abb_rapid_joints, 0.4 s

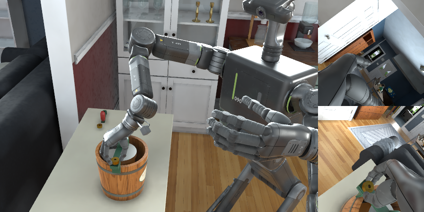R joints 107 32 -123 104 57 -66 101, 529 -161 241, 0 0 -100, 95 -30 0, 24, tips 15 28 125, 24 67 126, 6 67 126, -10 40 66, -21 39 60. L joints 52 38 13 101 84 -64 72, 504 303 679, 25 -96 16, -96 -27 -11, 96, tips 15 12 123, 21 -106 124, 4 -106 125, -13 -107 122, -28 -104 102. Torso joints 335. Base. Camera 898 631 964, -49 -71 -50, -83 55 4
T_ROB_R: MoveAbsJ [107.2,32.4,-122.8,104.0,57.3,-65.7,101.4], vmax, fine, tool0;
T_ROB_R: g_MoveTo 23.6;
T_ROB_R: Set_thumb [14.7,28.2,124.5];
T_ROB_R: Set_index [24.2,66.6,126.1];
T_ROB_R: Set_middle [5.8,67.0,126.0];
T_ROB_R: Set_ring [-9.7,39.8,66.2];
T_ROB_R: Set_little [-21.0,39.1,59.6];
T_ROB_L: MoveAbsJ [52.1,37.7,12.9,100.6,83.9,-64.1,72.3], vmax, fine, tool0;
T_ROB_L: g_MoveTo 96.0;
T_ROB_L: Set_thumb [15.0,12.0,123.1];
T_ROB_L: Set_index [21.1,-105.6,124.2];
T_ROB_L: Set_middle [4.0,-106.2,125.3];
T_ROB_L: Set_ring [-12.6,-106.9,121.5];
T_ROB_L: Set_little [-28.1,-104.4,102.2];
Set_torso [335.5];
Set_base [0.0,0.0,0.0];

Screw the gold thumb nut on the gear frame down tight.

T_ROB_R: MoveAbsJ [106.9,32.3,-122.5,103.7,57.6,-65.6,101.8], vmax, fine, tool0;
T_ROB_R: g_MoveTo 5.6;
T_ROB_R: Set_thumb [18.6,57.8,112.5];
T_ROB_R: Set_index [21.8,52.1,120.8];
T_ROB_R: Set_middle [5.8,53.7,119.4];
T_ROB_R: Set_ring [-9.7,39.8,63.2];
T_ROB_R: Set_little [-21.1,39.1,57.5];
